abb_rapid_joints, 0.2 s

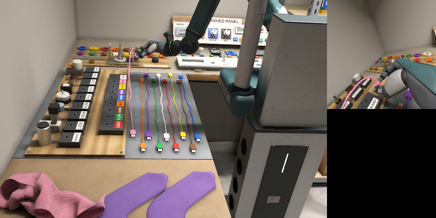R joints -61 31 130 -51 72, 309 521 125, -17 87 -46, 98 20 2, 6, tips 15 32 125, 16 60 126, 6 45 64. Torso joints 626. Base. Camera -1002 517 608, 87 -8 -49, -6 -100 6
MoveAbsJ [-60.9,31.4,130.1,-50.8,71.6], vmax, fine, tool0;
g_MoveTo 5.7;
Set_thumb [15.0,32.0,124.7];
Set_index [15.9,60.4,126.3];
Set_middle [6.5,45.0,63.9];
Set_torso [626.3];
Set_base [0.0,0.0,0.0];

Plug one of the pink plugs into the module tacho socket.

MoveAbsJ [-61.0,31.5,130.4,-51.7,73.3], vmax, fine, tool0;
g_MoveTo 0.0;
Set_thumb [16.0,39.8,122.4];
Set_index [17.2,51.1,123.2];
Set_middle [6.4,45.0,64.1];
Set_base [-0.1,0.0,0.0];
